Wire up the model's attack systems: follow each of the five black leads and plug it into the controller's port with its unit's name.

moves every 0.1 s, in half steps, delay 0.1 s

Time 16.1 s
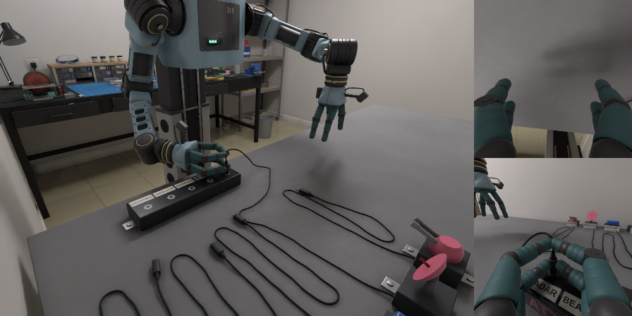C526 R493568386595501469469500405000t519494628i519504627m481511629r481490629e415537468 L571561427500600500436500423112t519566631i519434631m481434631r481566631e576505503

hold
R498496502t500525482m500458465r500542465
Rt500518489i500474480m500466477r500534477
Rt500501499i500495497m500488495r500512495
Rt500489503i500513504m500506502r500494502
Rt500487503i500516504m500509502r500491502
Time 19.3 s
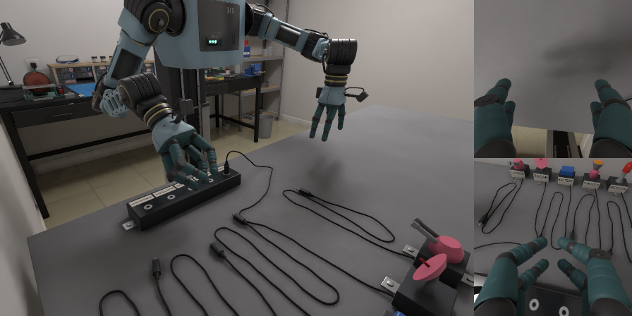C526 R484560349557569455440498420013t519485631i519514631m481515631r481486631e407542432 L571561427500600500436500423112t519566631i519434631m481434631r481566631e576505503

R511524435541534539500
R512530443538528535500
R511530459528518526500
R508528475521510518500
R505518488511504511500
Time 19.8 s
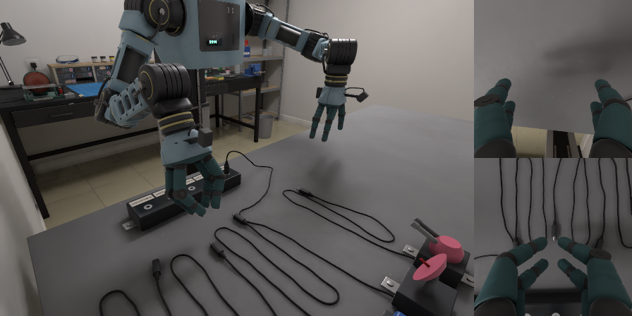C526 R486566336527591469424500435013t519485631i519514631m481515631r481485631e422541407 L571561427500600500436500423112t519566631i519434631m481434631r481566631e576505503

R502508498
hold
hold
hold
hold
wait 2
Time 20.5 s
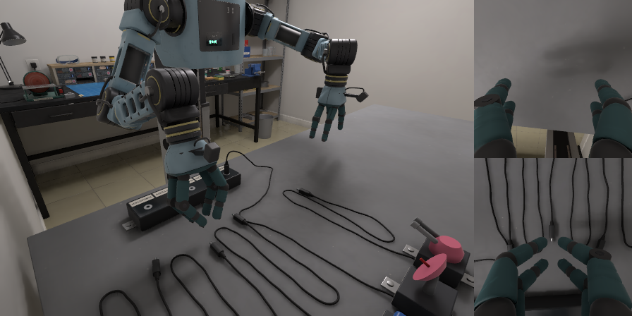C526 R486569334522594473423500437013t519485631i519514631m481515631r481485631e425540404 L571561427500600500436500423112t519566631i519434631m481434631r481566631e576505503

hold
R506500496504500502500
R515504489510502507500
R526510474519502515500
R535518462526502522500
R542526453532502526500
R542532453532502526500
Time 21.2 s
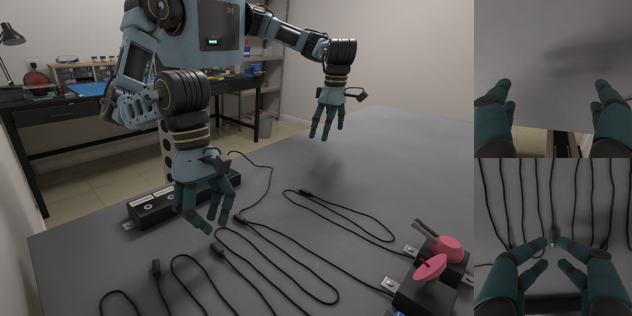C526 R490571330513598484422500437013t519485631i519514631m481515631r481485631e437535394 L571561427500600500436500423112t519566631i519434631m481434631r481566631e576505503

R535540462526502522500
R524544474519502515500
R513540489509500509500
R506532496
R502522500
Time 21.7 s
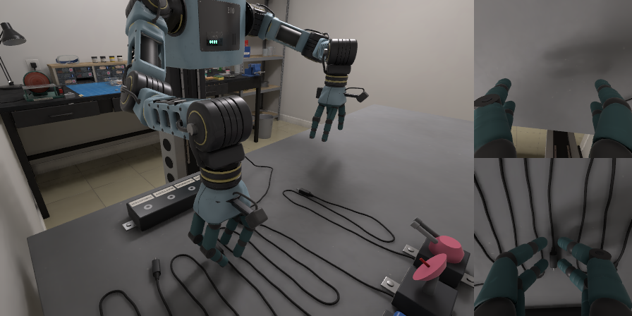C526 R496579324501600500421501438013t519485631i519514631m481515631r481485631e450527386 L571561427500600500436500423112t519566631i519434631m481434631r481566631e576505503

R500514502
hold
R500510502500500500500
Rt500502500i500496499m500496499r500504499
Rt500511496i500482493m500482493r500517493
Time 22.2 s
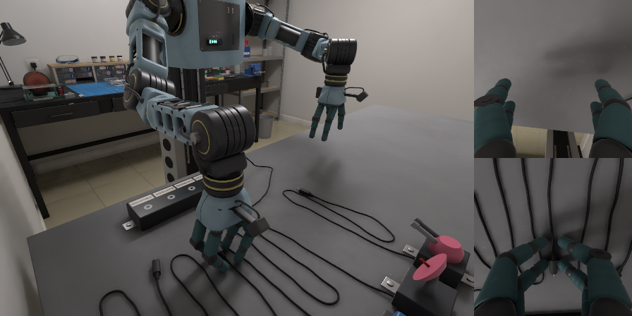C526 R496581323500600500422500438013t519485631i519514631m481515631r481485631e452526386 L571561427500600500436500423112t519566631i519434631m481434631r481566631e576505503

Rt500521490i500469482m500468482r500531482
Rt500525485i500464474m500462473r500537474
Rt500518490i500474482m500466479r500533479
Rt500512495i500483490m500474487r500525487
Rt500511495i500484491m500475487r500524488
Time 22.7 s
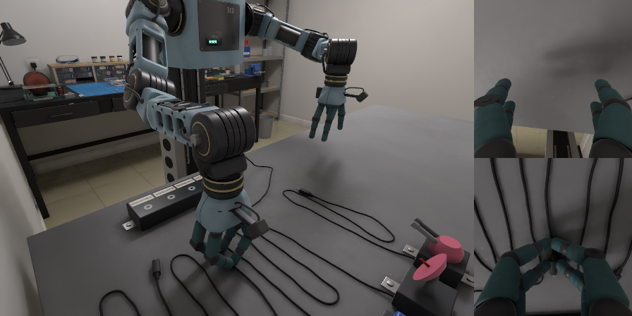C526 R496582323500600500422500438000t519493628i519503627m481511629r481490629e452526386 L571561427500600500436500423112t519566631i519434631m481434631r481566631e576505503

hold
Rr500523488
Rt500510496i500485492m500476489r500522489
R500506504t500512494i500481489m500473486r500526486
R500498504t500522486i500469475m500460471r500538471
R500488504t500527481i500464467m500455462r500543463
R500474504494500494500i500464466m500455461r500543462
R496456506487498487500t500527481
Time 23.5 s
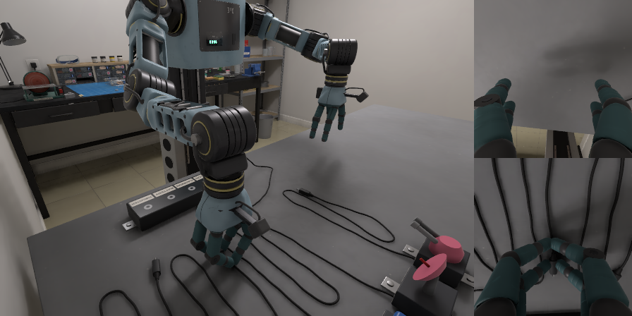C526 R496581323500600500422500438000t519493628i519503627m481511630r481490630e452527386 L571561427500600500436500423112t519566631i519434631m481434631r481566631e576505503

R483440511476494474500
R467430516467490463500e395544540
R448434522463486453500
R434446527464482447500
R419458536466480445500
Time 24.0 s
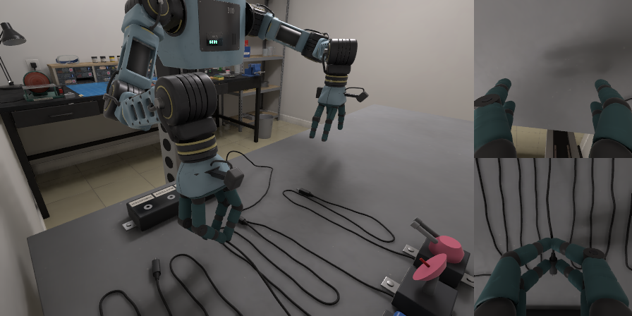C526 R490569326526594480427506432000t519493628i519503627m481511630r481490630e431536396 L571561427500600500436500423112t519566631i519434631m481434631r481566631e576505503

R404466545466478445500
R396468554462480447500
R393468562458482449500
R401468565454488450500
R411470562453492452500
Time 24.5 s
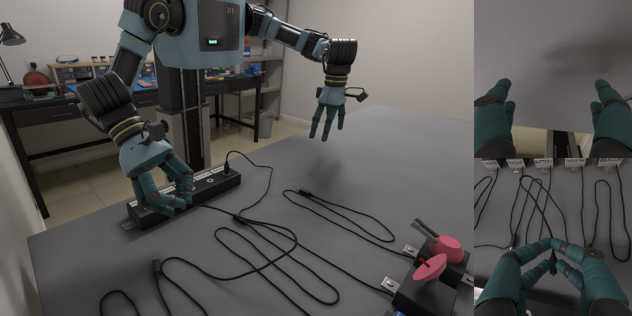C526 R474562335559573466440511421000t519493628i519503627m481511630r481490630e413542418 L571561427500600500436500423112t519566631i519434631m481434631r481566631e576505503

R426474557453496452500
R436480551454500450500
R442486548454502448500
R449492544454502448500
R455500539458504451500
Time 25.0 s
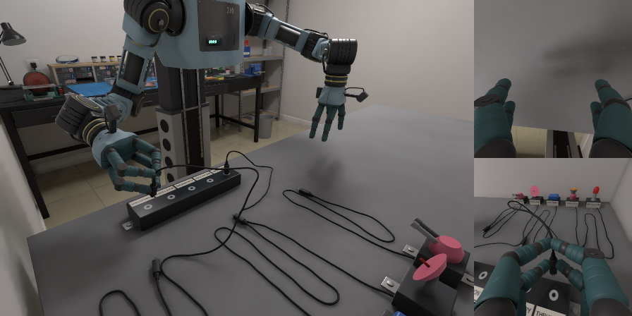C526 R460557346580531448445504417000t519493628i519503627m481511630r481490630e414544451 L571561427500600500436500423112t519566631i519434631m481434631r481566631e576505503

R461508533461504457500
R474518524472502468500
R483524517482502479500
Ri500465467
R496512506
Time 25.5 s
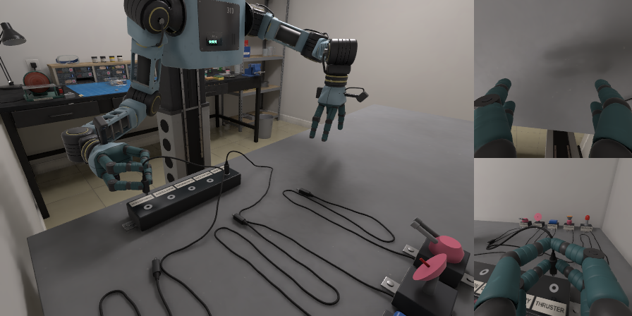C526 R454559351583503444444500417000t519493628i519503627m481511630r481490630e424546456 L571561427500600500436500423112t519566631i519434631m481434631r481566631e576505503

R500504502498500498500
R500500502
hold
hold
hold
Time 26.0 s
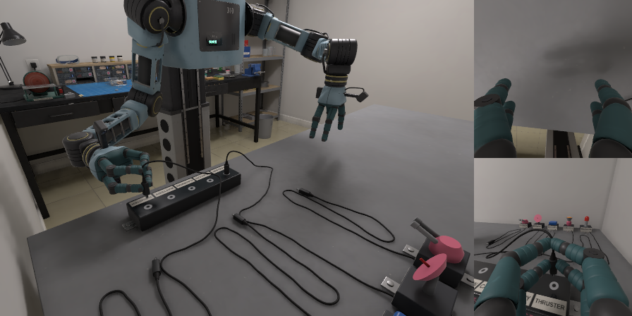C526 R454560351583502444444500417000t519493628i519503627m481511630r481490630e424546456 L571561427500600500436500423112t519566631i519434631m481434631r481566631e576505503

hold
R498512502
R496524502502500500500
R498528502
R498524502
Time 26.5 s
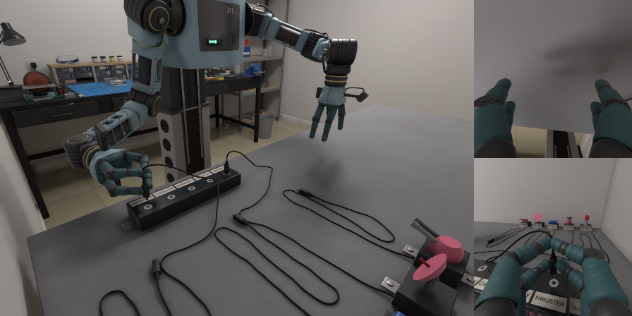C526 R454563351583502444444501417000t519493628i519503627m481511630r481490630e424546455 L571561427500600500436500423112t519566631i519434631m481434631r481566631e576505503

R500520502
R498516502500500502500
R500514502
R500514502
R500514502
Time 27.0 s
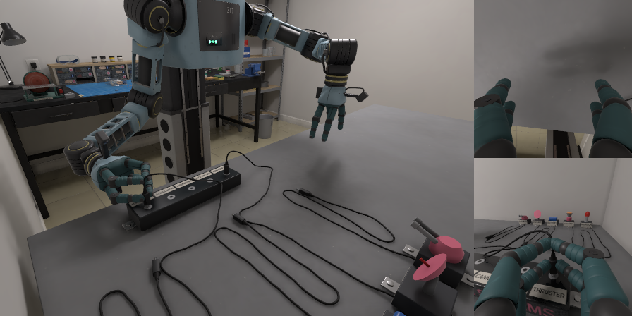C526 R454566351583503444444500417000t519493628i519503627m481511630r481490630e425547454 L571561427500600500436500423112t519566631i519434631m481434631r481566631e576505503

R500516502
R500518502
R500518502
hold
hold
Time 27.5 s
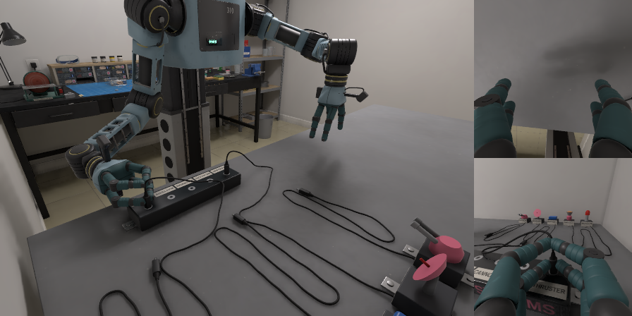C526 R454568351583502444444500417000t519493628i519503627m481511630r481490630e425547453 L571561427500600500436500423112t519566631i519434631m481434631r481566631e576505503

hold
hold
R498502502
R498496502
R498494502
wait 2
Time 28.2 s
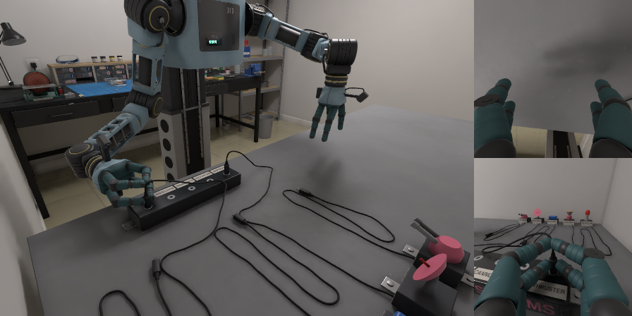C526 R454568351583503444444500417000t519494628i519503627m481511630r481490630e425547454 L571561427500600500436500423112t519566631i519434631m481434631r481566631e576505503

R500496502
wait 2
Rt500523484i500468472m500458466r500541467
Rt500511494i500484489m500474485r500525485
Rt500494502i500507502m500498499r500501499
Rt500488503i500516504m500508501r500491501
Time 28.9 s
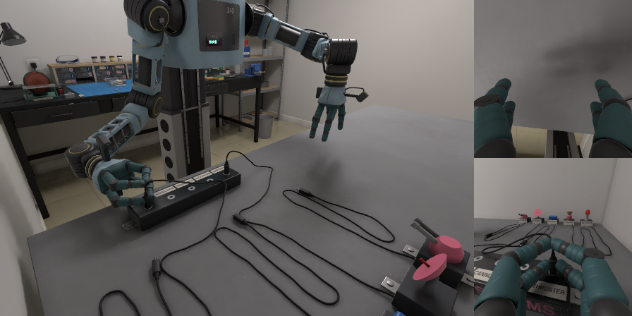C526 R454568350583503444444500417000t519493628i519503627m481511630r481490630e425547454 L571561427500600500436500423112t519566631i519434631m481434631r481566631e576505503

Rm500509501r500490501
Rt500492502i500512503m500509501r500491501
Rm500504501r500496501
R498500502m500501500
Rm500499500r500501500
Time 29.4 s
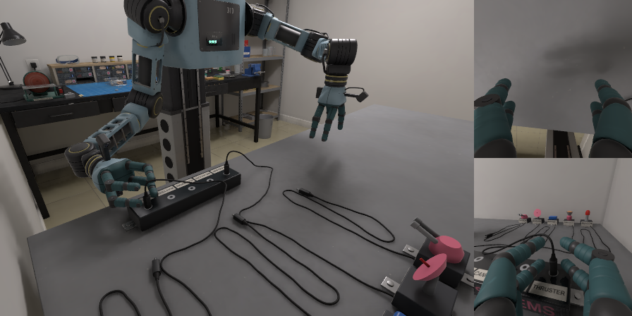C526 R454567350583503444444500417021t519481631i519518631m481520631r481480631e425547454 L571561427500600500436500423112t519566631i519434631m481434631r481566631e576505503

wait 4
R498498504
R493494508
R485486513
R479462516506500506500
R476428520511498519500
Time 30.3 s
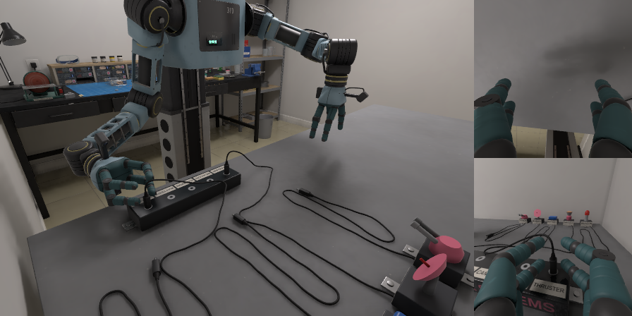C526 R453566351582503444444500417021t519481631i519519631m481519631r481480631e425547455 L571561427500600500436500423112t519566631i519434631m481434631r481566631e576505503

R491408517520496532500
R518408507525494544500
R548428498528494550500t500503499i500496499m500496499r500504499e418470476
R573456487530494556500t500512495i500483493m500482493r500518493e424478442
R587486486532496557500t500505498i500494498m500494498r500506498
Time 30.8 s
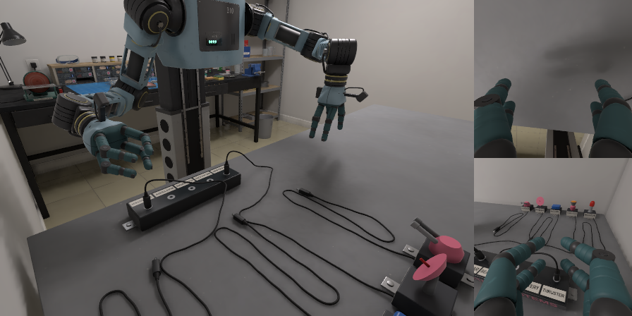C526 R455551353580533449447499415019t519483631i519517631m481518631r481482631e412541458 L571561427500600500436500423112t519566631i519434631m481434631r481566631e576505503

R595508487534498557500t500512495i500482492m500481492r500518492
R599524495536504553500t500498501i500501501m500500501r500500501
R602534506538512551500t500506498i500490496m500489496r500511496
R607540518539522547500t500493504i500510505m500509504r500492504
R612540526537532545500
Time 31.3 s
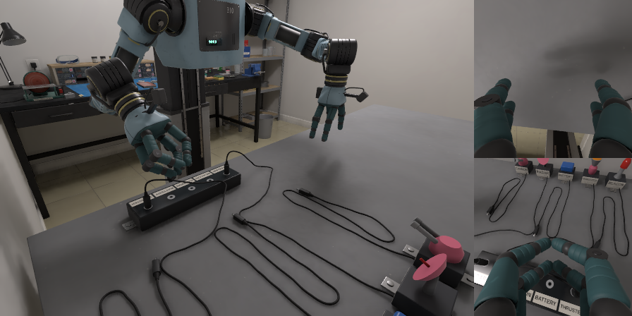C526 R475556352559572463446501416000t519491628i519505626m481506627r481494627e404540437 L571561427500600500436500423112t519566631i519434631m481434631r481566631e576505503

R608542528533534543500t500494503
R597546523529532540500r500495502
R573546513526524534500
R546540505518514525500
R524528502513506515500
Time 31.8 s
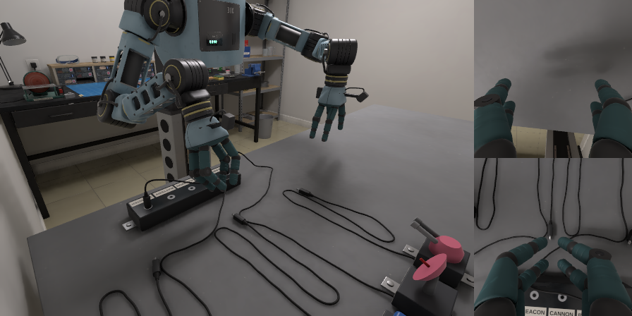C526 R495567356527592473429500429013t519485631i519515631m481515631r481485631e422543413 L571561427500600500436500423112t519566631i519434631m481434631r481566631e576505503

hold
hold
hold
hold
R506502494504500504500
R515506487509500509500
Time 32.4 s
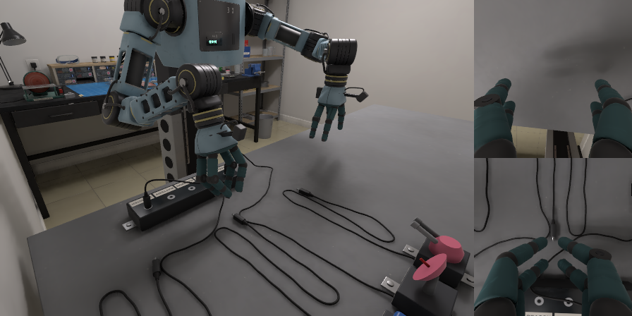C526 R496569356524594476429500430013t519485631i519515631m481515631r481485631e425543412 L571561427500600500436500423112t519566631i519434631m481434631r481566631e576505503

R528512474517502517500
R537518463524502524500
R545526455528502528500
R546532453530502530500
R537540463524502526500
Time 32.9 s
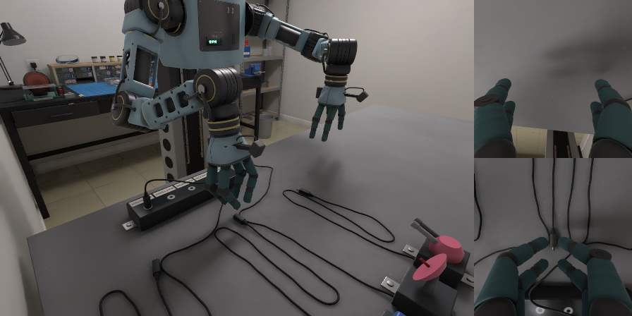C526 R502573349510599490428501431013t519485631i519515631m481515631r481485631e441539399 L571561427500600500436500423112t519566631i519434631m481434631r481566631e576505503

R526544474517500517500
R515540489507500509500
R506532496
R502524500
R500518502500500500500
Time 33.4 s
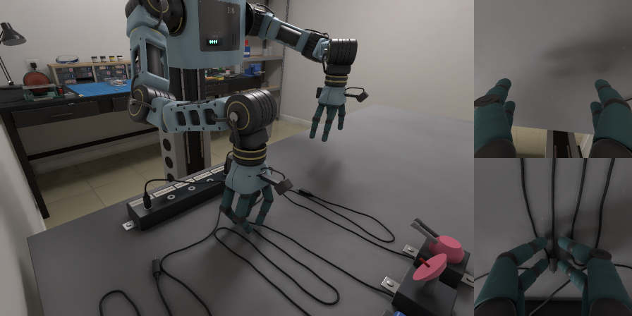C526 R507581345500600500428500431013t519485631i519515631m481515631r481485631e450536395 L571561427500600500436500423112t519566631i519434631m481434631r481566631e576505503

hold
R500512502t500504499i500493498m500494498r500506498
Rt500515494i500477490m500478490r500522490
Rt500524487i500465478m500465478r500535478
Rt500524486i500466476m500464475r500537475
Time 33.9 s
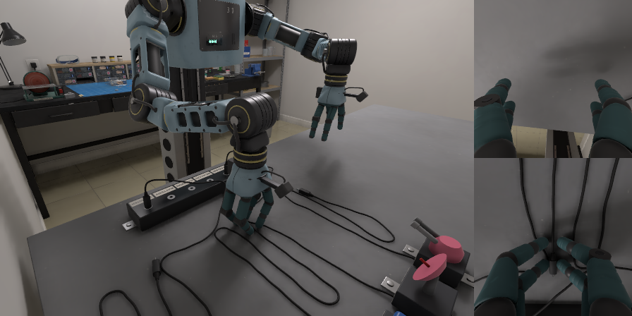C526 R507582345500600500428500431000t519492629i519506628m481511629r481488630e450536395 L571561427500600500436500423112t519566631i519434631m481434631r481566631e576505503

Rt500516491i500476484m500470482r500530482
Rt500512494i500482489m500475486r500526486
hold
Rm500474486
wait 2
R498500502t500520487i500471478m500464474r500537474
R498490502t500526483i500465469m500458465r500543465
R492476495494498496500t500526482i500464468m500457464r500543464
R483462487487498489500m500457463r500543463
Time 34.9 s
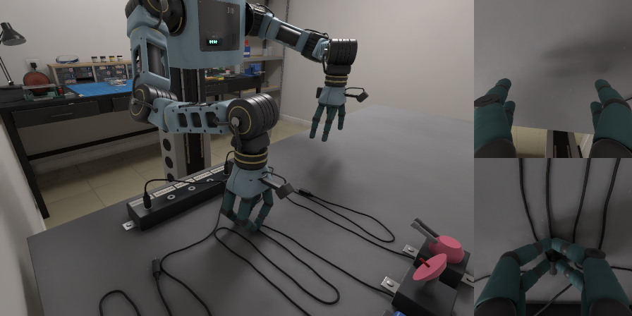C526 R507582345500600500428500431000t519494628i519504627m481511629r481490629e450536395 L571561427500600500436500423112t519566631i519434631m481434631r481566631e576505503

R460446469476496478500
R438434449464492467500
R417434432455488461500
R404442421451486458500
R398454416449482458500
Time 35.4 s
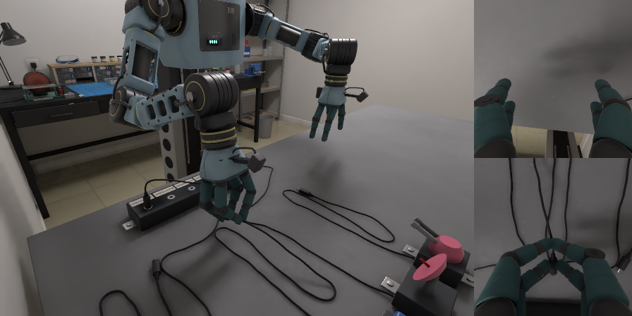C526 R497571335519596480431499428000t519494628i519503627m481511629r481490629e437538397 L571561427500600500436500423112t519566631i519434631m481434631r481566631e576505503

R394460420447480458500
R394456438447480458500
R396448464447480458500
R407436509449484456500
R420430552453486454500
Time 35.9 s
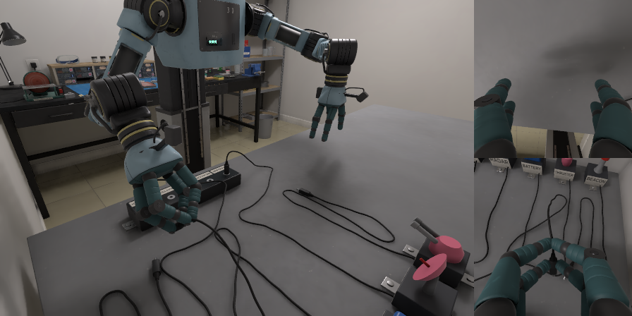C526 R477561322550574455440491420000t519494628i519503627m481511629r481490629e415539410 L571561427500600500436500423112t519566631i519434631m481434631r481566631e576505503

R435430591460490451500
R449436615464492445500
R458448627470494442500
R462462632473496438500
R464492630475496438500
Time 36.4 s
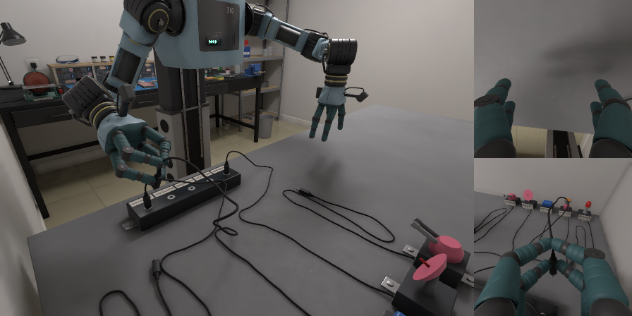C526 R466547343575534443442492419000t519494628i519503627m481511629r481490629e408541448 L571561427500600500436500423112t519566631i519434631m481434631r481566631e576505503

R469524622476498440500e575486646
R483558591481500454500e559488597
R496578556488500469500e533494545
R508574523495500484500e514502507
R512556503499500492500e507508490
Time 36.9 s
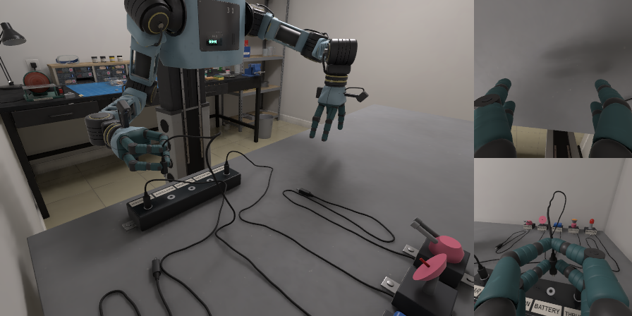C526 R463556360581504441441499419000t519494628i519503627m481511629r481490629e418539467 L571561427500600500436500423112t519566631i519434631m481434631r481566631e576505503

R510530497
hold
R502504502
hold
hold
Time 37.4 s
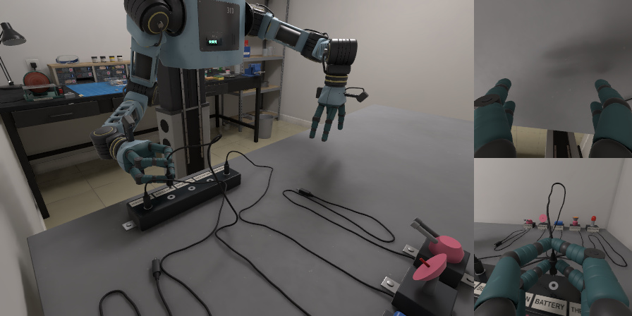C526 R464560359581503441441500419000t519494628i519503627m481511629r481490629e419540466 L571561427500600500436500423112t519566631i519434631m481434631r481566631e576505503

hold
hold
hold
R498498502
hold
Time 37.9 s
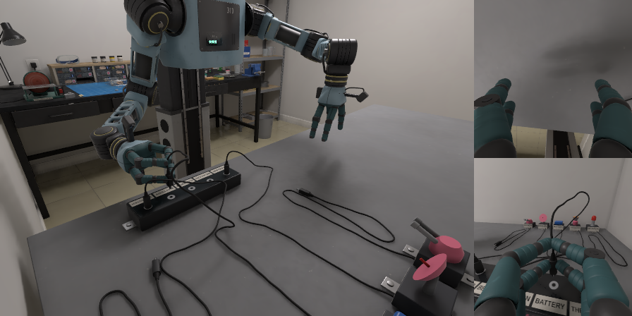C526 R464560359581503441441500419000t519494628i519503627m481511629r481490629e419540466 L571561427500600500436500423112t519566631i519434631m481434631r481566631e576505503

hold
R498500500
hold
hold
hold
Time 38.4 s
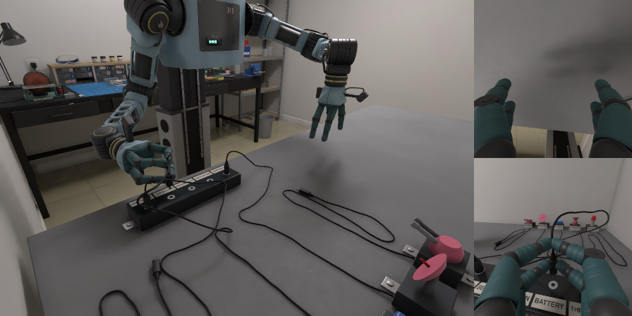C526 R464560359581503441441500419000t519494628i519503627m481511629r481490629e419540466 L571561427500600500436500423112t519566631i519434631m481434631r481566631e576505503

hold
hold
hold
hold
hold
hold
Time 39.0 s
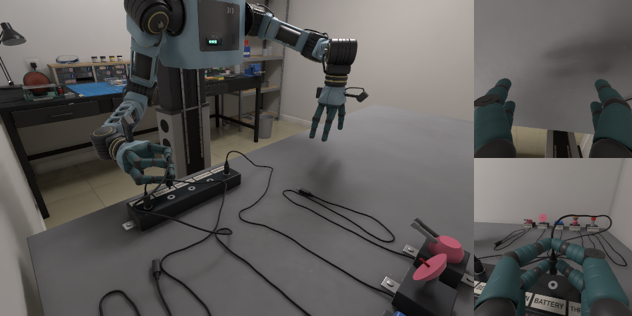C526 R464560359581503441441500419000t519494628i519503627m481511629r481490629e419540466 L571561427500600500436500423112t519566631i519434631m481434631r481566631e576505503

hold
hold
hold
hold
hold
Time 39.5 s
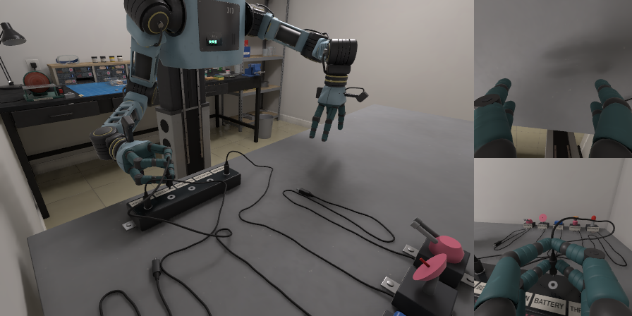C526 R464560359581503441441500419000t519494628i519503627m481511629r481490629e419540466 L571561427500600500436500423112t519566631i519434631m481434631r481566631e576505503

hold
hold
hold
hold
hold
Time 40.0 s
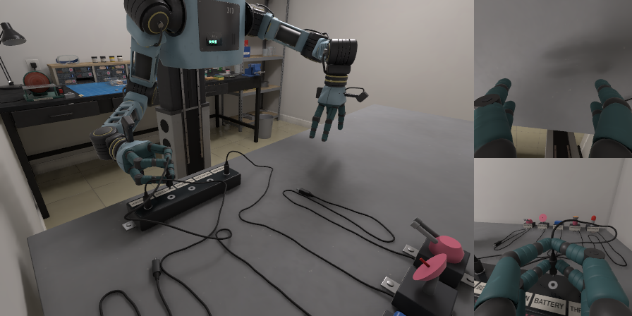C526 R464560359581503441441500419000t519494628i519503627m481511629r481490629e419540466 L571561427500600500436500423112t519566631i519434631m481434631r481566631e576505503

hold
hold
hold
hold
hold
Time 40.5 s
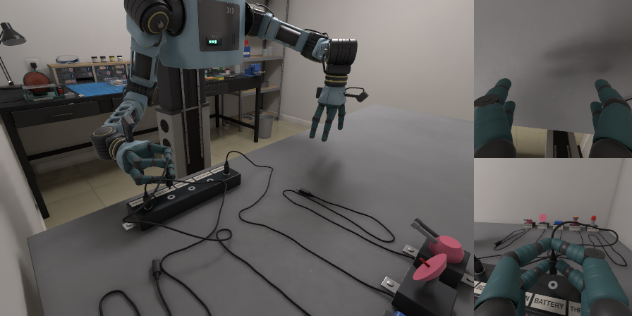C526 R464560359581503441441500419000t519494628i519503627m481511629r481490629e419540466 L571561427500600500436500423112t519566631i519434631m481434631r481566631e576505503

hold
hold
hold
hold
hold
